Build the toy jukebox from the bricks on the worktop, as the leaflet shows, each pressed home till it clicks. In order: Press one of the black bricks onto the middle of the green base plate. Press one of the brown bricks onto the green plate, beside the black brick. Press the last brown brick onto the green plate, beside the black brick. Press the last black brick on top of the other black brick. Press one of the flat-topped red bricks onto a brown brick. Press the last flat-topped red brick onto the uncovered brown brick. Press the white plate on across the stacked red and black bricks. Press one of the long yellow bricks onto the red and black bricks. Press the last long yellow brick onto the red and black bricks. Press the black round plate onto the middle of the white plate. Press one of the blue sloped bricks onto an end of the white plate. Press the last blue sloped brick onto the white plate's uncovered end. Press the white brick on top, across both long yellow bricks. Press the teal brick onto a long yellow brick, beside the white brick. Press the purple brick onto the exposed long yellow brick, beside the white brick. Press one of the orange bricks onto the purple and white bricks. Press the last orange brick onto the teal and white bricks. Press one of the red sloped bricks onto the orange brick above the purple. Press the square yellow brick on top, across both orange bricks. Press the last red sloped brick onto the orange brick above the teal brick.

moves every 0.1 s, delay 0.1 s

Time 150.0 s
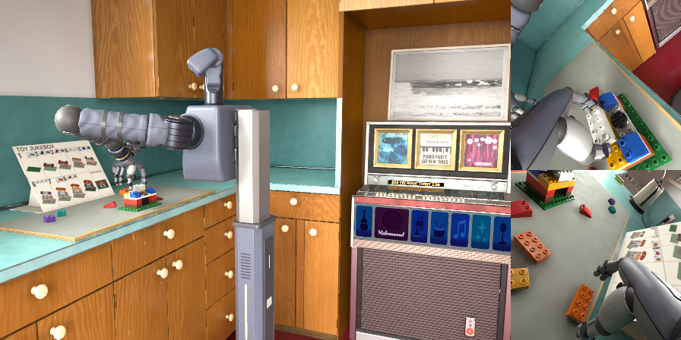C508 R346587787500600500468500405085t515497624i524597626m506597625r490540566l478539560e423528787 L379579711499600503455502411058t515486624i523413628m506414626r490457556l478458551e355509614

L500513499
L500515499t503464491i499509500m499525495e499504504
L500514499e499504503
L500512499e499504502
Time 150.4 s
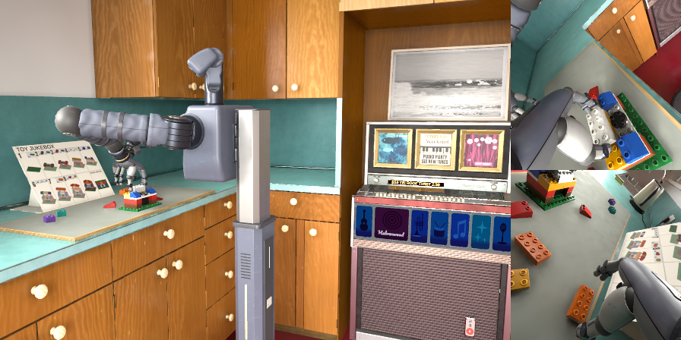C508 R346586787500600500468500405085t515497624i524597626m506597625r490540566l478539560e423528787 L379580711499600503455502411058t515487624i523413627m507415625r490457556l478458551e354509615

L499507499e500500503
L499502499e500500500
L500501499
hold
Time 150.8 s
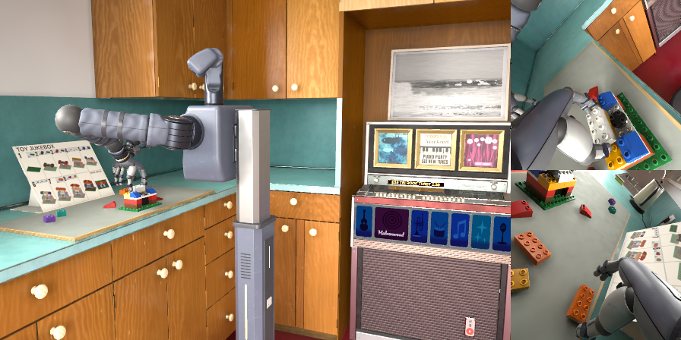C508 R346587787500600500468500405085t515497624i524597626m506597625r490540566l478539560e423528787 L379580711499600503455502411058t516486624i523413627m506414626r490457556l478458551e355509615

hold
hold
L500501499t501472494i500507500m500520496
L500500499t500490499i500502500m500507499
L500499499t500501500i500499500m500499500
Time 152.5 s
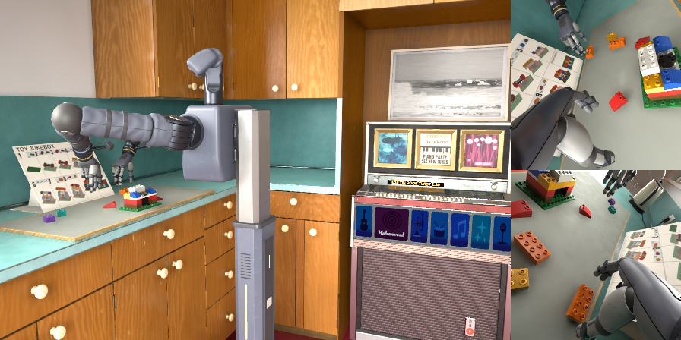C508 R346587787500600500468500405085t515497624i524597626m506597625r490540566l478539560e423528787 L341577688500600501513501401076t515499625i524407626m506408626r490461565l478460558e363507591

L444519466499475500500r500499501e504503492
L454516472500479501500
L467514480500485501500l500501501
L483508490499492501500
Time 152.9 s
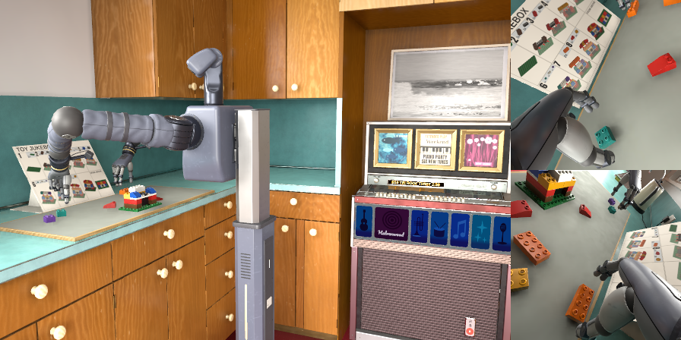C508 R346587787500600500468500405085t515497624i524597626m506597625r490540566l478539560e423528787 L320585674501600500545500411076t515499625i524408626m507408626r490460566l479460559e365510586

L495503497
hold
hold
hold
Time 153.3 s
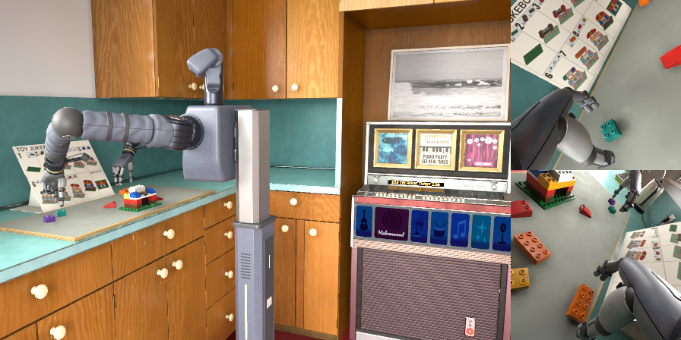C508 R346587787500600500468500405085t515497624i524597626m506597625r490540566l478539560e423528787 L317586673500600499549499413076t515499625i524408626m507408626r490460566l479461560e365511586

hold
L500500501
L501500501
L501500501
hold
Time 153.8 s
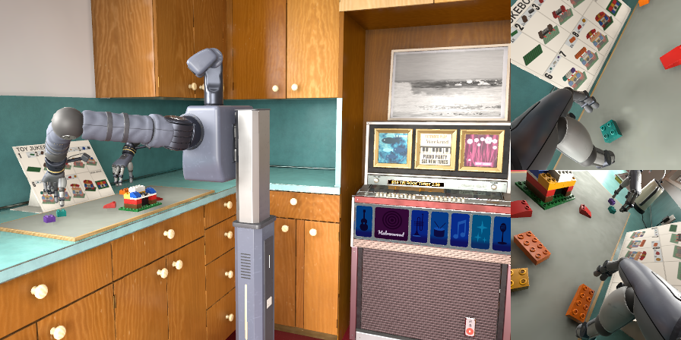C508 R346587787500600500468500405085t515497624i524597626m506597625r490540566l478539560e423528787 L317586673500600499549499413076t515499625i524408626m507408626r490460566l479461560e365511586

hold
Lt500492500i500507500m500508500
L500501500t500489500i500510500m500512500
L501509500t500489500i500510500m500512500
L501518500t500490500i500510500m500505500
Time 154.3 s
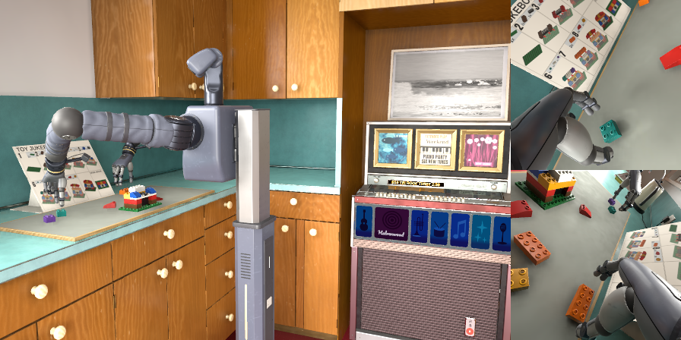C508 R346587787500600500468500405085t515497624i524597626m506597625r490540566l478539560e423528787 L317587673500600499549499413059t515491625i524416626m507417626r490460566l479461560e365511587

L500520500t500497500i500504500m500505500
L500516500t499498500i500504500
L500510500501500500500t500501500m500501500
L500505499t500492499i499506499m500504499r500500499l500500499
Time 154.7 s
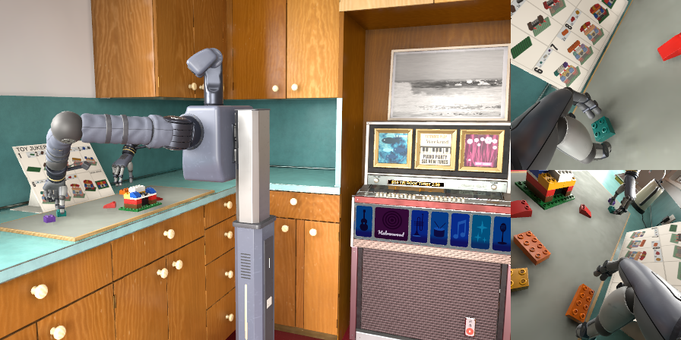C508 R346587787500600500468500405085t515497624i524597626m506597625r490540566l478539560e423528787 L317595673500600499549499413048t515485625i524423626m507423626r490460566l479461560e363514588

L500501500t500497500i500501500m500501500r500500501l501500500
Lt500493499i500504499m500505499r500500499l500500499
Lt500502500i500498500m500499500r500500501l501500500
hold
Lt500498500i500503500m500504500
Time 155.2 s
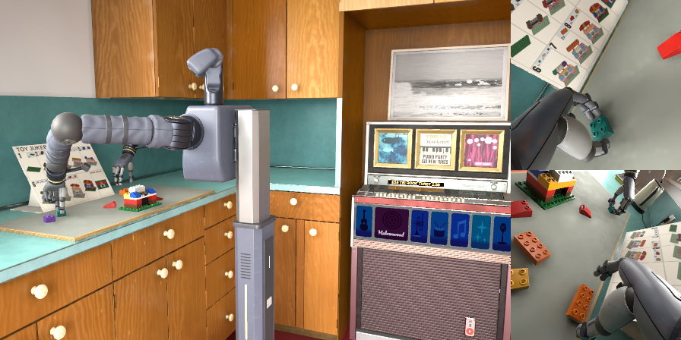C508 R346587787500600500468500405085t515497624i524597626m506597625r490540566l478539560e423528787 L317595673500600500549500413040t515480624i523426625m507426625r490460566l479461559e363514588

L500500499t500496500m500505500
hold
Lt500496500i500504500m500505500
Lt500497500i500504500m500505500
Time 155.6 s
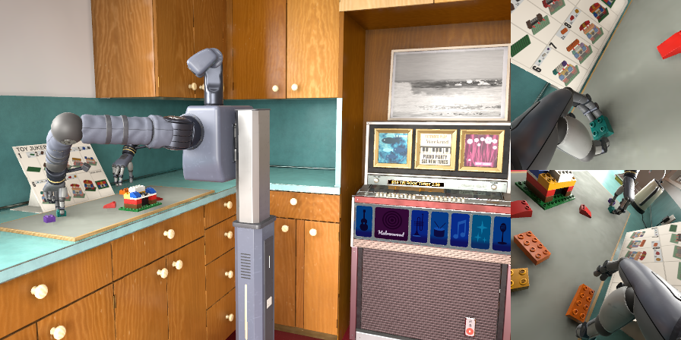C508 R346587787500600500468500405085t515497624i524597626m506597625r490540566l478539560e423528787 L317595673500600500549500413033t515478624i524429625m507430625r490460566l479461559e363514588

Lt500497500i500504500m500505500
Lt500501500i500504500m499500500
Lt500496499i500501500m500502499
Lt501486497i499505499m500506498r500500497l500499498
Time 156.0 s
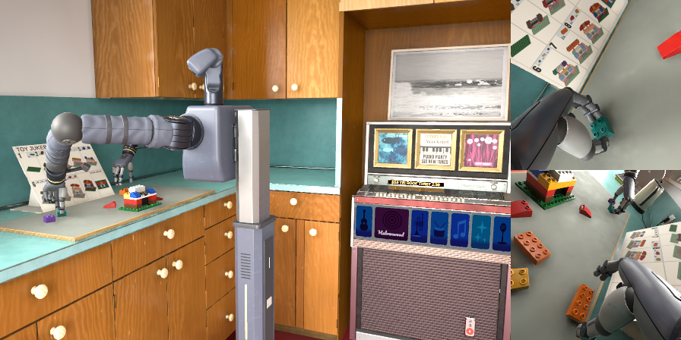C508 R346587787500600500468500405085t515497624i524597626m506597625r490540566l478539560e423528787 L317595673500600500549500413030t515478624i524433625m506433625r490460566l479461559e363514588

Lt502477494i499508497m500510496l500500497
Lt502476493i499510497m499511496r500500497
Li499512497m499513496r500500497l500500497
Lr500500497
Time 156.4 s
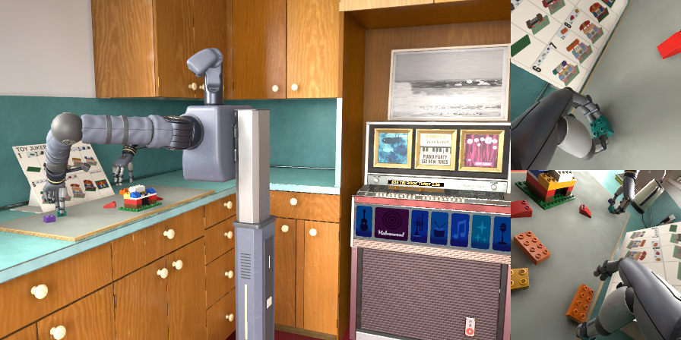C508 R346587787500600500468500405085t515497624i524597626m506597625r490540566l478539560e423528787 L317595673500600500549500413026t516474624i524433625m506433625r490460563l479461557e363515588

Lr500500497l501499498
Lt502477493r500500497l501499498
L500496500e500495501
L500489500r500499497l500500498
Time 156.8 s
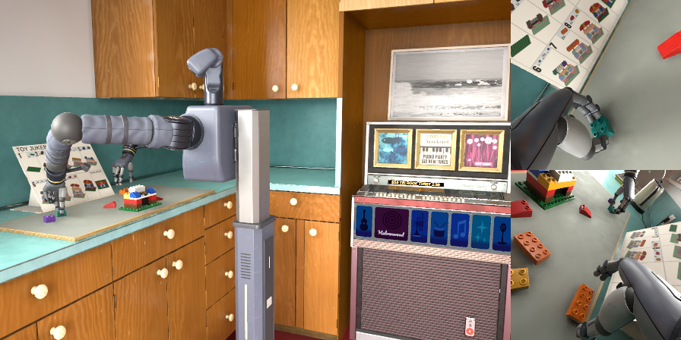C508 R346587787500600500468500405085t515497624i524597626m506597625r490540566l478539560e423528787 L317595673500600500549500413026t516475624i524434625m506434626r491460559l479460554e363514588

L500480501
L503474501500499500500l500499498
L512473505500496500500
L523475511500493500500m499512495r499499499l500499499
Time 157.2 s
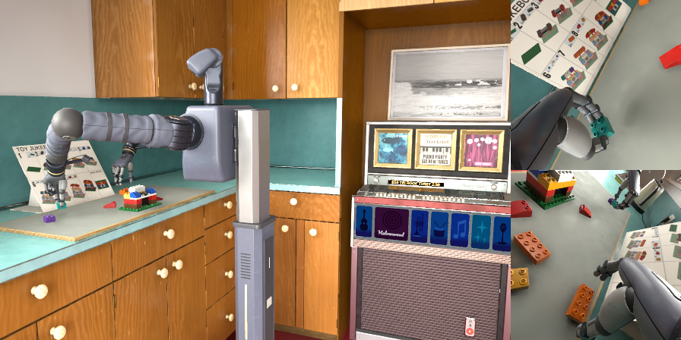C508 R346587787500600500468500405085t515497624i524597626m506597625r490540566l478539560e423528787 L318586673500600500550500414026t516475624i524434625m506434626r491459557l479459552e365511586

L537478518499489499500e502491499
L548480523499485499500e499494503
L552482525500483500500r500498499l500499500
L552483526500483500500
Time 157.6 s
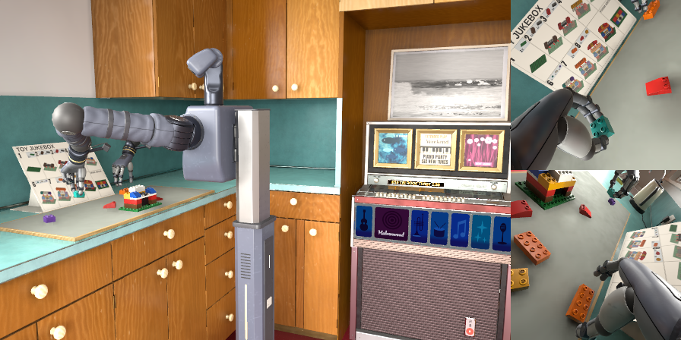C508 R346587787500600500468500405085t515497624i524597626m506597625r490540566l478539560e423528787 L335577681500600499565499424026t516475624i524434625m506434625r490458556l479459551e366507586

L552485526500483500500
L552488526500483500500
L553492526500484499500e484485553
L551495525500484499500e486485561
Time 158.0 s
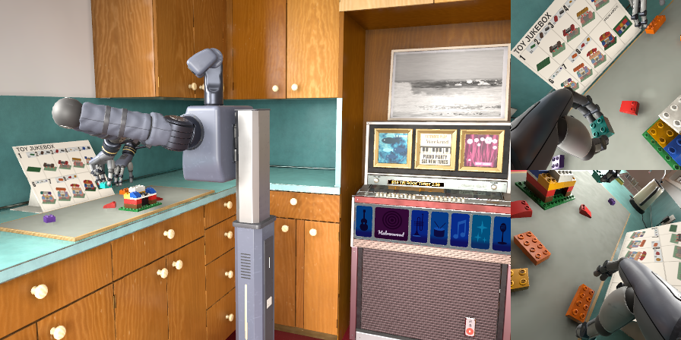C508 R346587787500600500468500405085t515497624i524597626m506597625r490540566l478539560e423528787 L357571692499600500582500443026t516475624i524434625m506434625r490457556l478458551e360503599

L542500520500487500500e491491558
L530505514500490499500
L515504507
hold
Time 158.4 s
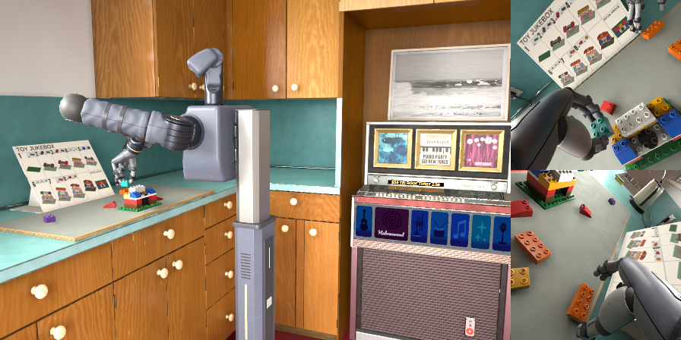C508 R346587787500600500468500405085t515497624i524597626m506597625r490540566l478539560e423528787 L373572700500600500591500458026t516475624i524434625m506434625r490457556l478458551e356499622

L500500499500500500500
hold
hold
L501508500499502500500
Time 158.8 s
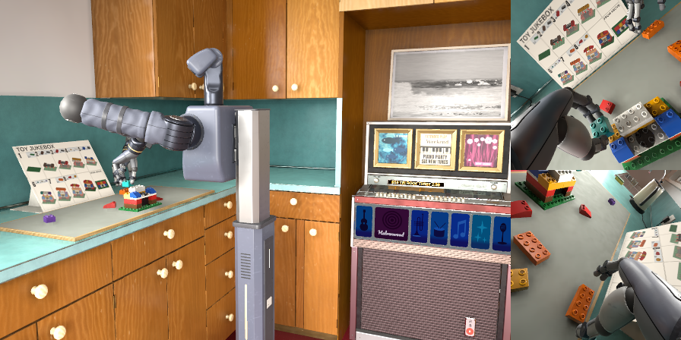C508 R346587787500600500468500405085t515497624i524597626m506597625r490540566l478539560e423528787 L373572700500600500591500458026t516475624i524434625m506434625r490457556l478458551e355500624

L500515500499503500500
L500514501500502500500
L501509502
L502505502
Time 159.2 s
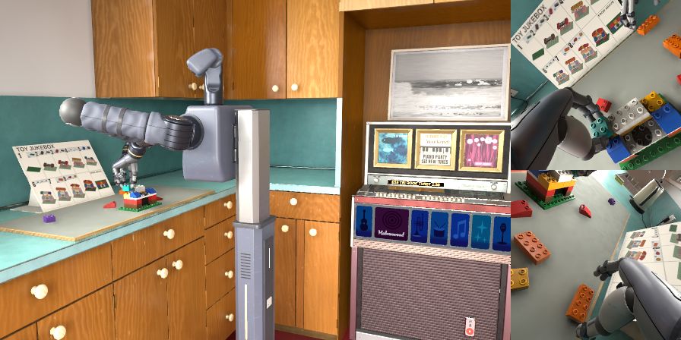C508 R346587787500600500468500405085t515497624i524597626m506597625r490540566l478539560e423528787 L374577701500600499589500455026t516475624i524434625m506434625r490457556l478458551e355502624

L502504501
L502502500
L502501500
L502502500
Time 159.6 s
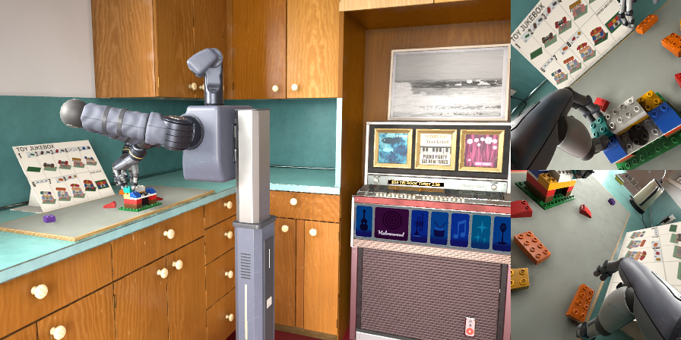C508 R346587787500600500468500405085t515497624i524597626m506597625r490540566l478539560e423528787 L374578701500600499590500455026t516475624i524434625m506434625r490457556l478458551e354504626

L501503500
hold
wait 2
L501502500
L501504500
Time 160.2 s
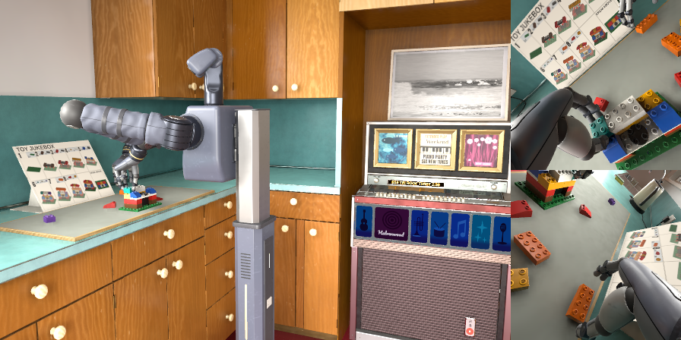C508 R346587787500600500468500405085t515497624i524597626m506597625r490540566l478539560e423528787 L374579701500600499590500455026t516475624i524434625m506434625r490457556l478458551e354504626

L501506499
L501508499
L501506500
L500505500
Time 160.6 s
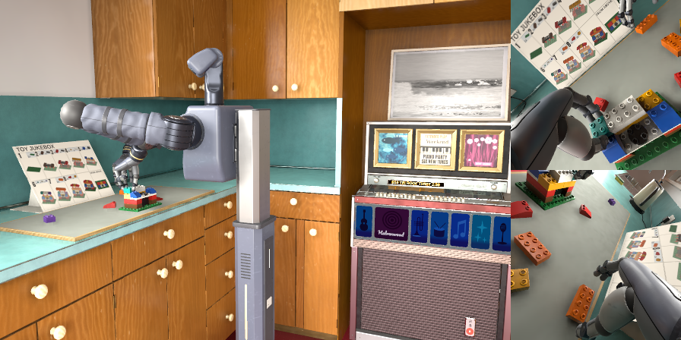C508 R346586787500600500468500405085t515497624i524597626m506597625r490540566l478539560e423528787 L375579701500600500590500455026t515474624i524433625m506434625r490457556l478458551e354505626

L500504500
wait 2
L501503499t501488497i499506498m500506498
L501502499t500501500i500501500m500501500
L500501500t500502500i500499500m500499500
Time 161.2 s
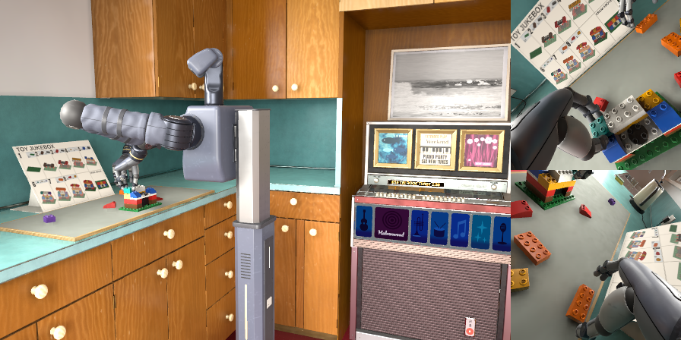C508 R346587787500600500468500405085t515497624i524597626m506597625r490540566l478539560e423528787 L374579701500600500590500455027t515475624i524433625m506433625r490457556l478458551e354505626

L501499500t500503500i500497500m500498500e501495502
L501490499t500503500i500496500m500496500
L503481499t500505500i500494500m500493500r500501502l500501501
L512486494t500503500r500504503l501502505
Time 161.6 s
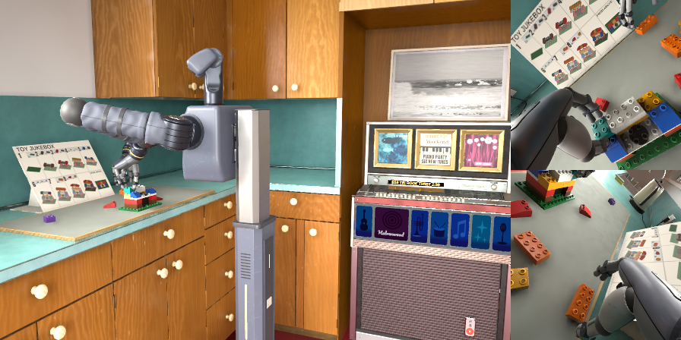C508 R346587787500600500468500405085t515497624i524597626m506597625r490540566l478539560e423528787 L375576701500600499590500455034t515478624i524429625m506430625r490457556l478458551e355503626

L521497489r500501505l500501503
L517506492m500499500r500501503l501502505
L506509498r500499505l500501504
L500510500
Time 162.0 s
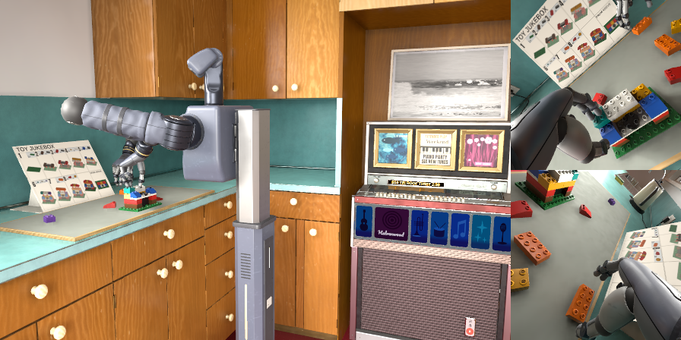C508 R346587787500600500468500405085t515497624i524597626m506597625r490540566l478539560e423528787 L381575698500600500589500455041t515481624i524426626m506425625r490459561l479460556e355502627

L500510499
L500511499m501499501r500500502l500500501e499504502
L500512499
Ll501500501
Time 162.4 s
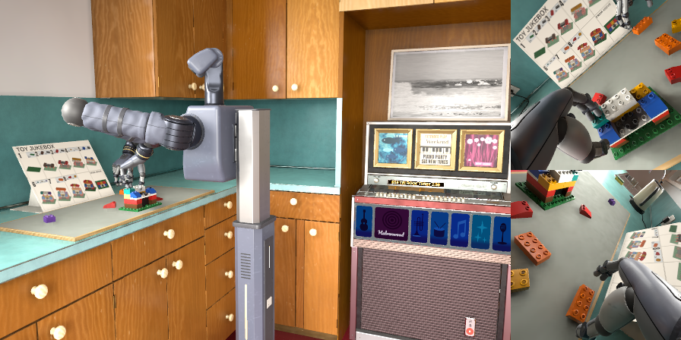C508 R346586787500600500468500405085t515497624i524597626m506597625r490540566l478539560e423528787 L381577698498600501590502455039t515481624i524427625m506427624r490459564l478461559e355503628

L500510499i500497501m501497502r500501501
L500504499
L500497499
L500496500i500497500m501497502
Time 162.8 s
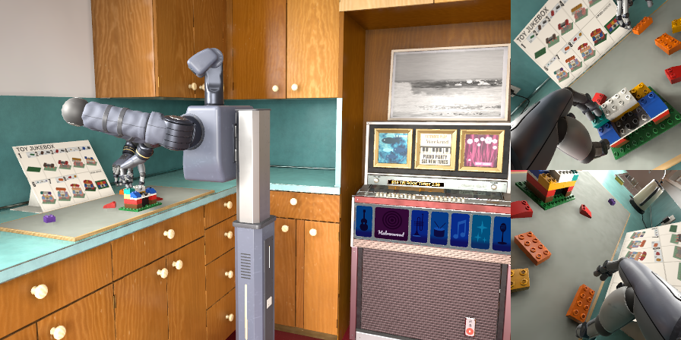C508 R346587787500600500468500405085t515497624i524597626m506597625r490540566l478539560e423528787 L381576698498600500590502455040t515481624i524426625m506426625r490460566l479461559e355503628

Li500498500
Li500500499m500499500
Li500501500m500501500
L500499500t500505500i500497500m499496499
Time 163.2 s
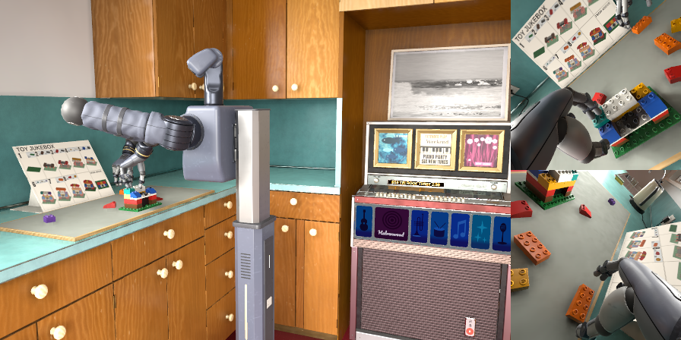C508 R346587787500600500468500405085t515497624i524597626m506597625r490540566l478539560e423528787 L381575698500600499589500455042t515481624i524425625m507424626r490460566l479461559e355502627

L500494500t500506500i500494500m499495499
L498489499500499500500i500495500
L489489492500494500500
L478492484500489500500e503494477
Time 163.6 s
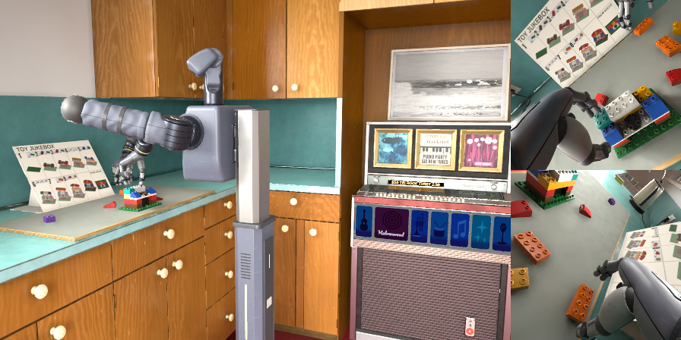C508 R346587787500600500468500405085t515497624i524597626m506597625r490540566l478539560e423528787 L380572697500600499590500457052t515486624i524420625m506420625r490460566l479461559e355500626

L465497474500482500500e503498467
L455503467500476500500e503505461
L450509463500473500500e505510464
L449512463500473500500e506510467
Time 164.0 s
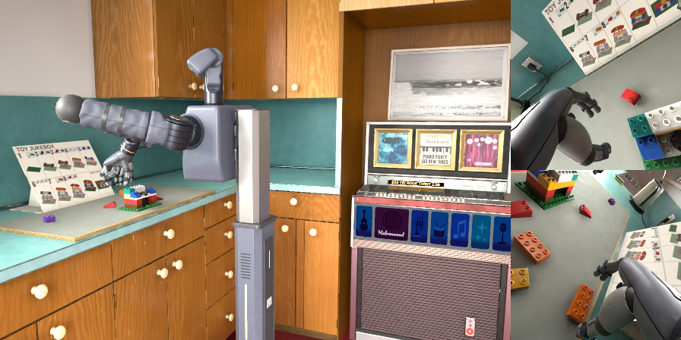C508 R346587787500600500468500405085t515497624i524597626m506597625r490540566l478539560e423528787 L364572686501600500599499485053t515487624i524419625m506419625r490460566l479461559e357500613

L450514464500473501500
L450515464499473501500
L450515464499473501500
L450515464500473500500e504508485
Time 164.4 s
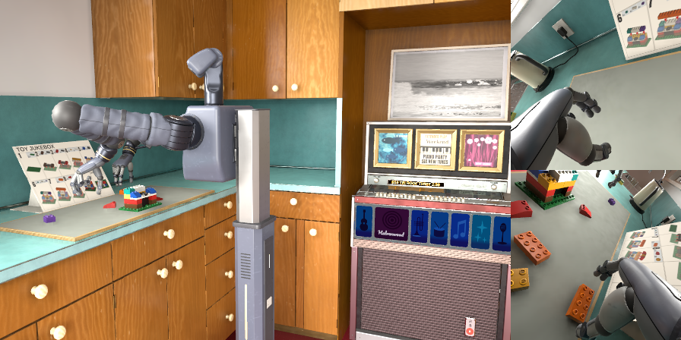C508 R346587787500600500468500405085t515497624i524597626m506597625r490540566l478539560e423528787 L342578670501600500597499525053t515487624i524419625m506419625r490460566l479461559e359505600

L450514463500473500500
L452512465500474501500
L461511472499478501500
L472509480499484501500
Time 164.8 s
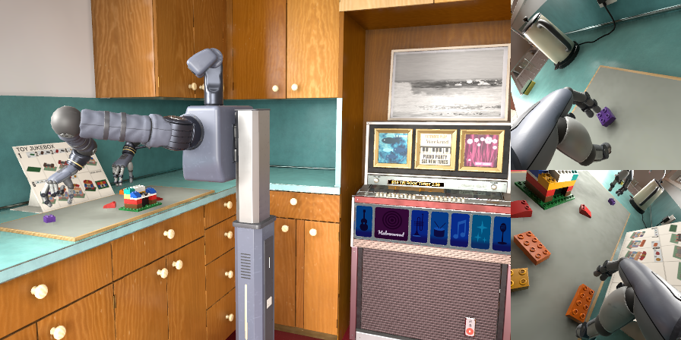C508 R346587787500600500468500405085t515497624i524597626m506597625r490540566l478539560e423528787 L321584654501600500580499561053t515487624i524419625m506419625r490460566l479461559e360510595

L486506490
L496502497500498501500
hold
hold
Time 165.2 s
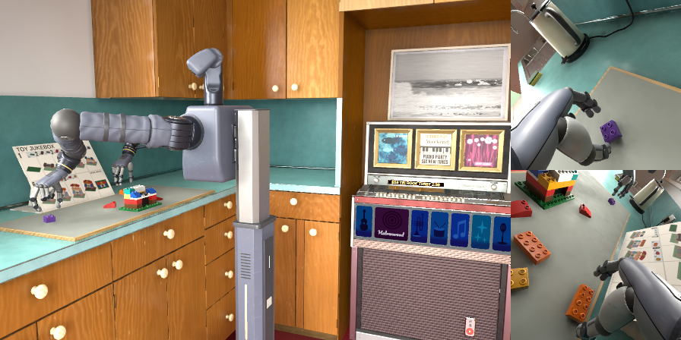C508 R346587787500600500468500405085t515497624i524597626m506597625r490540566l478539560e423528787 L316586650500600500573500569053t515487624i524419625m506419625r490460566l479461559e360512596

L500510501t500495500i500504500m500504500e498499505
L500519501t500494500i500505500m500505500e497504506
L500519501i500505500
L501515500t500496500i500505500m500505500
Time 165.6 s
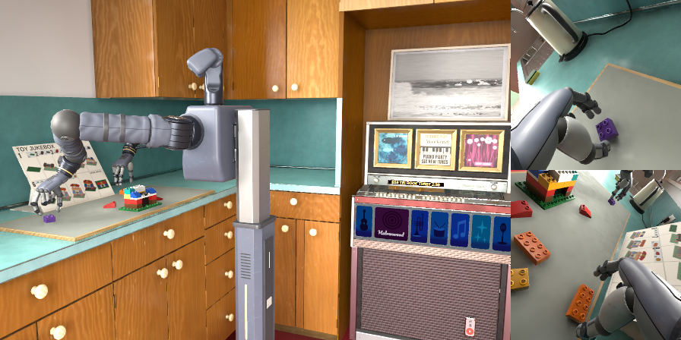C508 R346587787500600500468500405085t515497624i524597626m506597625r490540566l478539560e423528787 L316591650500600499573500569044t515482624i524423625m506423625r490460566l479461559e359512597

L501510499t500497500i500505500m500505500
L500506499t500497500i500505500
L500503500500499500500t500497500i500505500m500505500
Lt500497500i500505500m500505500
